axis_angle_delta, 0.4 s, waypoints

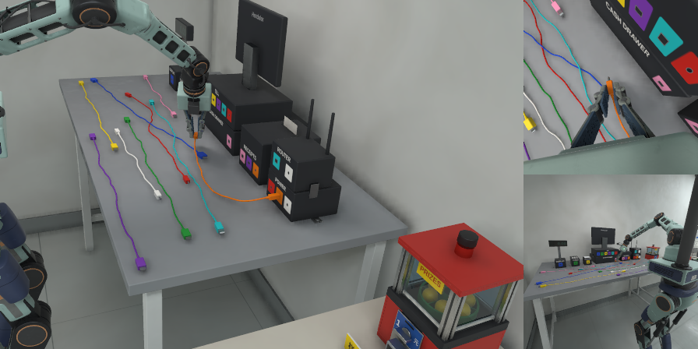R 630 79 913, 17 39 -90, 93 -38 1, 12. Base. Camera 154 -1349 1547, 40 79 -46, 91 -41 8

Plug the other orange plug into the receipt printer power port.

position: 0.1 -9.7 1.3; rotation: 0.01 -0.01 -1.00 25.7; gripper: 0.0
base: 0.0 0.0 0.0
